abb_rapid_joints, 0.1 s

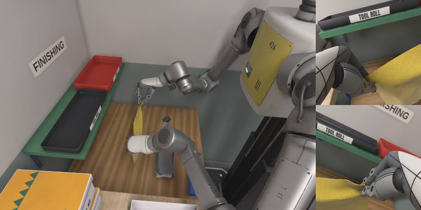R joints 14 16 -44 125 -17 -86 60, 545 -75 319, 28 17 -95, 96 -14 26, 0, tips 18 45 135, 25 56 136, 6 50 133, -11 51 131. L joints 21 45 -60 121 -3 -62 95, 541 122 237, 15 -38 -91, -98 -14 -10, 0, tips 17 -43 136, 18 -57 136, 7 -48 68, -11 -46 60. Torso joints 938. Base. Camera 437 574 885, 3 -75 -66, -100 -8 4
T_ROB_R: MoveAbsJ [14.0,16.0,-44.1,125.2,-17.1,-86.1,59.9], vmax, fine, tool0;
T_ROB_R: g_MoveTo 0.0;
T_ROB_R: Set_thumb [17.6,45.3,135.3];
T_ROB_R: Set_index [25.2,56.1,136.3];
T_ROB_R: Set_middle [5.8,49.7,133.1];
T_ROB_R: Set_ring [-11.1,51.1,131.1];
T_ROB_L: MoveAbsJ [20.5,44.9,-59.8,121.2,-2.7,-61.8,95.0], vmax, fine, tool0;
T_ROB_L: g_MoveTo 0.0;
T_ROB_L: Set_thumb [17.2,-43.1,135.6];
T_ROB_L: Set_index [17.8,-57.3,136.1];
T_ROB_L: Set_middle [6.7,-48.4,67.9];
T_ROB_L: Set_ring [-10.7,-46.2,60.0];
Set_torso [938.3];
Set_base [0.0,0.0,0.0];

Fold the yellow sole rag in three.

T_ROB_R: MoveAbsJ [13.5,16.7,-44.0,124.6,-17.2,-86.4,61.0], vmax, fine, tool0;
T_ROB_R: Set_thumb [20.3,66.2,127.6];
T_ROB_R: Set_index [21.9,42.8,131.2];
T_ROB_R: Set_middle [6.4,49.0,133.3];
T_ROB_R: Set_ring [-11.1,51.4,130.8];
T_ROB_L: MoveAbsJ [22.2,43.5,-60.5,123.2,-3.4,-69.1,94.7], vmax, fine, tool0;
T_ROB_L: Set_thumb [19.6,-64.3,127.7];
T_ROB_L: Set_index [20.9,-37.4,128.3];
T_ROB_L: Set_middle [6.7,-47.9,68.3];
T_ROB_L: Set_ring [-10.7,-46.0,60.2];
Set_torso [937.4];
